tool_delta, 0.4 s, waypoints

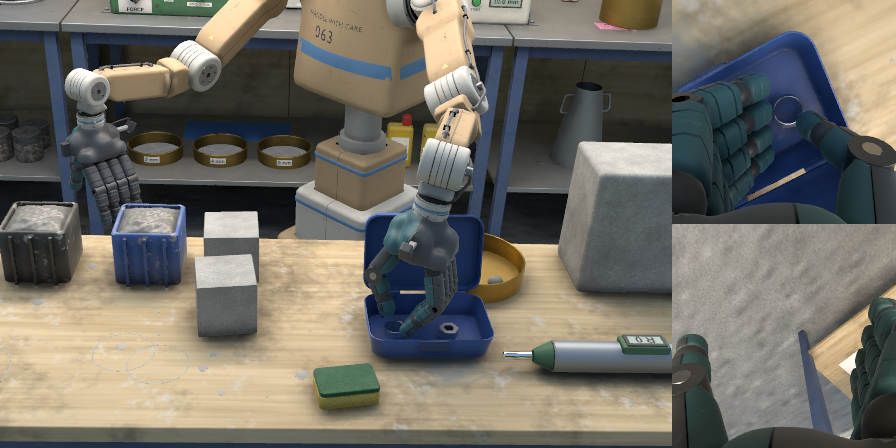R -512 963 1817, 0 100 0, 73 0 -68, 156, tips 0 -96 181, 43 93 184, 14 93 184, -14 93 184, -43 93 184. L 153 850 1233, -17 98 -12, -91 -11 39, 24, tips 0 27 180, 43 -23 183, 14 -23 183, -14 -23 183, -43 -23 183. Camera 1699, 2 49 87, 100 -5 0

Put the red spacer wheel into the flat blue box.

R500500500500500500500 L466492340503501534505t500503500i500497500m500497500r500497500l500497500
